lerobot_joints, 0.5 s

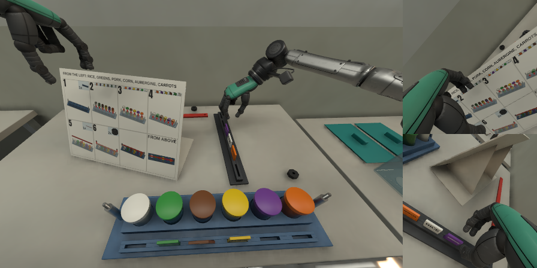R joints 108 41 -98 73 130 -72 -66, 571 -140 114, 0 0 -100, -4 100 0, 22, tips 15 28 124, 23 65 125, 7 66 125, -10 41 66, -21 39 59. L joints 91 63 -38 110 83 -101 25, 479 270 309, 0 1 -100, -96 27 0, 70, tips 14 -4 124, 23 -89 125, 6 -89 125, -10 -40 66, -21 -39 60. Torso joints 210. Base. Head -2 34. Camera 160 -4 412, 72 -3 -70, -4 -100 1
{"right_j1.pos": 107.9, "right_j2.pos": 41.1, "right_j3.pos": -97.6, "right_j4.pos": 73.3, "right_j5.pos": 129.9, "right_j6.pos": -72.5, "right_j7.pos": -65.6, "right_grip.pos": 23, "right_thumb_x.pos": 15.2, "right_thumb_y.pos": 28.0, "right_thumb_z.pos": 123.9, "right_index_x.pos": 23.5, "right_index_y.pos": 65.1, "right_index_z.pos": 125.4, "right_middle_x.pos": 6.5, "right_middle_y.pos": 65.5, "right_middle_z.pos": 125.1, "right_ring_x.pos": -9.6, "right_ring_y.pos": 40.6, "right_ring_z.pos": 65.6, "right_little_x.pos": -21.5, "right_little_y.pos": 39.2, "right_little_z.pos": 59.2, "left_j1.pos": 90.7, "left_j2.pos": 62.9, "left_j3.pos": -37.6, "left_j4.pos": 109.6, "left_j5.pos": 82.8, "left_j6.pos": -100.7, "left_j7.pos": 24.7, "left_grip.pos": 73, "left_thumb_x.pos": 14.5, "left_thumb_y.pos": -3.7, "left_thumb_z.pos": 124.0, "left_index_x.pos": 23.5, "left_index_y.pos": -88.9, "left_index_z.pos": 125.3, "left_middle_x.pos": 6.1, "left_middle_y.pos": -89.1, "left_middle_z.pos": 125.1, "left_ring_x.pos": -9.8, "left_ring_y.pos": -40.5, "left_ring_z.pos": 65.9, "left_little_x.pos": -21.2, "left_little_y.pos": -38.8, "left_little_z.pos": 59.7, "t1.pos": 210.0, "forward.pos": 0.0, "left.pos": 0.0, "turn_left.pos": 0.0, "pan.pos": -2.3, "tilt.pos": 34.5}

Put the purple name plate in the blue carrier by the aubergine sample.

{"right_j1.pos": 106.0, "right_j2.pos": 40.5, "right_j3.pos": -97.7, "right_j4.pos": 74.3, "right_j5.pos": 128.8, "right_j6.pos": -70.1, "right_j7.pos": -65.7, "right_grip.pos": 23, "right_thumb_x.pos": 15.2, "right_thumb_y.pos": 27.8, "right_thumb_z.pos": 123.9, "right_index_x.pos": 23.5, "right_index_y.pos": 65.4, "right_index_z.pos": 125.4, "right_middle_x.pos": 6.5, "right_middle_y.pos": 65.6, "right_middle_z.pos": 125.1, "right_ring_x.pos": -9.6, "right_ring_y.pos": 40.4, "right_ring_z.pos": 65.9, "right_little_x.pos": -21.2, "right_little_y.pos": 39.3, "right_little_z.pos": 59.3, "left_j1.pos": 90.7, "left_j2.pos": 62.9, "left_j3.pos": -37.6, "left_j4.pos": 109.5, "left_j5.pos": 82.8, "left_j6.pos": -100.7, "left_j7.pos": 24.7, "left_grip.pos": 73, "left_thumb_x.pos": 14.5, "left_thumb_y.pos": -3.2, "left_thumb_z.pos": 124.0, "left_index_x.pos": 23.4, "left_index_y.pos": -89.0, "left_index_z.pos": 125.3, "left_middle_x.pos": 6.1, "left_middle_y.pos": -88.7, "left_middle_z.pos": 125.2, "left_ring_x.pos": -9.9, "left_ring_y.pos": -40.4, "left_ring_z.pos": 65.1, "left_little_x.pos": -20.9, "left_little_y.pos": -38.8, "left_little_z.pos": 59.7, "t1.pos": 210.0, "forward.pos": 0.0, "left.pos": 0.0, "turn_left.pos": 0.0, "pan.pos": -2.1, "tilt.pos": 34.4}
